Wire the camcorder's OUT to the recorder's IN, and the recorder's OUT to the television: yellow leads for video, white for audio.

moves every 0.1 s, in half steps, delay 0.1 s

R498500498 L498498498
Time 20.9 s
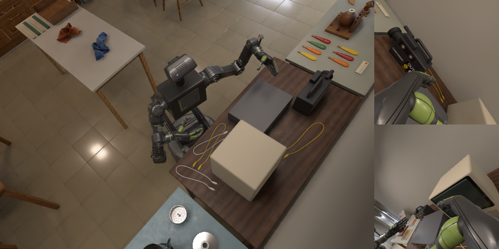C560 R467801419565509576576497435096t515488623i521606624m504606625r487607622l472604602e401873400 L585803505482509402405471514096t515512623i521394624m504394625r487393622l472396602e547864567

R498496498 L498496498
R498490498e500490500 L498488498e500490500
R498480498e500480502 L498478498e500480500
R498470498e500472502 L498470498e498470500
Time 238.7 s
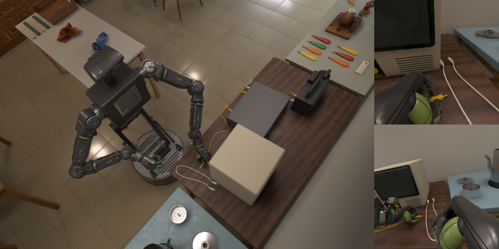C560 R418836381570563534553487416000t521544580i517548624m506544575r490541566l478539560e297813365 L472875379471582451414500552000t517463606i518443609m507456567r491460559l479460553e471807486

L498480502m500500497r500499498l500499498
L500462502t504474480i507527478
L501452504498496500500t504477484i506525482m500499497r499499498l500499498
L504452517500480500500t503481488i505521486r499499497
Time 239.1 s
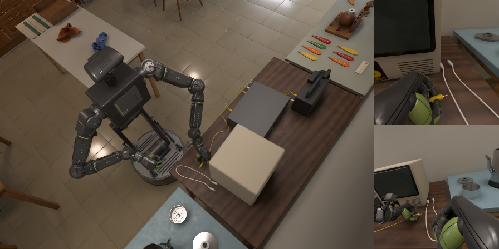C560 R418836381570563534553487416000t521544580i517548624m506544575r490541566l478539560e297813365 L472868380471582451414500551000t517464606i518443609m507456563r490459557l479459551e473804488

L505456531500464500500t502485491i504517489m500499498l500499498e500502524
L508466544498452500500t502484490i504517489m500499499r500498499l500499499e494512523
L513476550498446500500t503481488i505520487m500499500
L512480552500442500500t503478485i505522484l500500501
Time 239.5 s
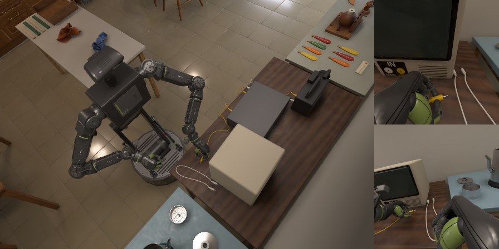C560 R418836381570563534553487416000t521544580i517548624m506544575r490541566l478539560e297813365 L475861388489582443402500519000t517464607i518444609m507455561r490457555l478457550e472807493

L513480550500440500500t504476483i506524482m500500501
L517486547500440500500t504473480i506526479e484522487
L528492545500440500500t505471477i507528476e485518482
L542500541500442500500e485518478
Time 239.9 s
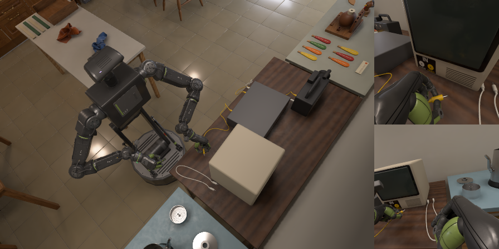C560 R418836381570563534553487416000t521544580i517548624m506544575r490541566l478539560e297813365 L480857399515581444404500474000t517464607i518443609m507455562r490457555l478458550e469811492

L555508537502442500500e484516471
L561510535502440500500t505474479i507527477e485514467
L562512531502444500500e485510465
L558520521502454500500t504477483i506525481e487508464
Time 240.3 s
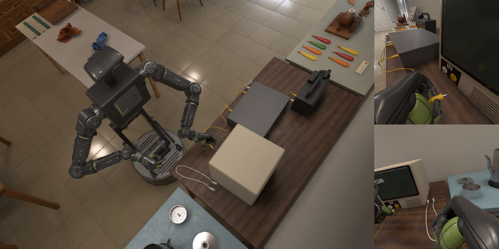C560 R418836381570563534553487416000t521544580i517548624m506544575r490541566l478539560e297813365 L494860407537582456424500435000t518463606i518443609m507455562r490457555l478458550e465814486

L550526505502466500500t502480487i505521485m500499498r499499499l500500499
L537528493t502484490i504518488
L524524487500496500500t502483489m500500499
L513514492t503480487i505521485m500501501l501500501
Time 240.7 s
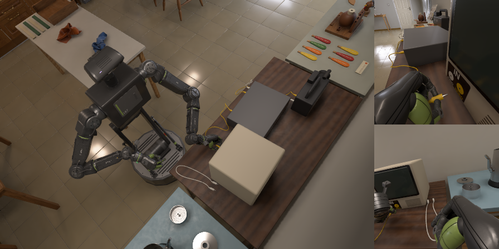C560 R418836381570563534553487416000t521544580i517548624m506544575r490541566l478539560e297814365 L503866406543583464435500424000t518464607i518444609m507454561r489456554l477457550e463815479

Lr500500501
Lt502484490i504517489l501500500
Lt501485491i503516490
Ll500501500
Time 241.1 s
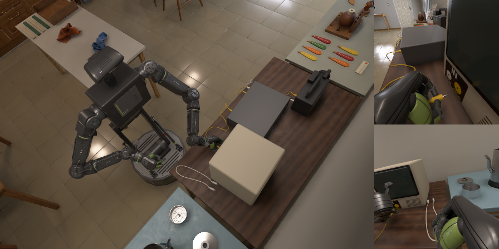C560 R418836381570563534553487416000t521544580i517548624m506544575r490541566l478539560e297813365 L504867406543583463435500424000t518464607i518444609m507455562r490457555l478457550e463815478

hold
hold
hold
L502498500
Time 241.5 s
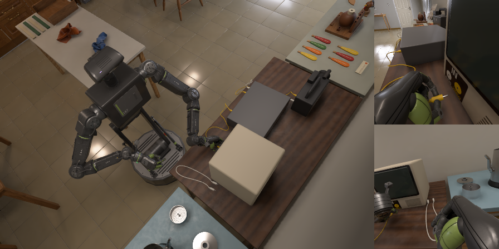C560 R418836381570563534553487416000t521544580i517548624m506544575r490541566l478539560e297813365 L504867406543583463435500424000t517464607i519444609m507455562r490457556l478458550e463815478

L506498499500498500500
L509496497
L509496495500498500500
L509496495500498500500
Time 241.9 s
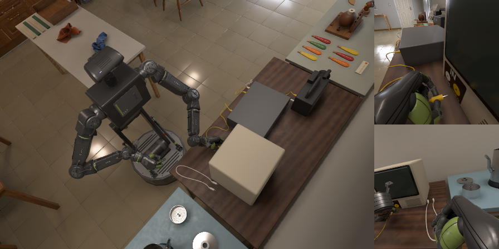C560 R418836381570563534553487416000t521544580i517548624m506544575r490541566l478539560e297813365 L506867405543583464436500423000t517464607i519444609m507455562r490457556l478458550e463815477

L509498497500496500500
L509498497
L510496498500498500500
L510496498500498500500
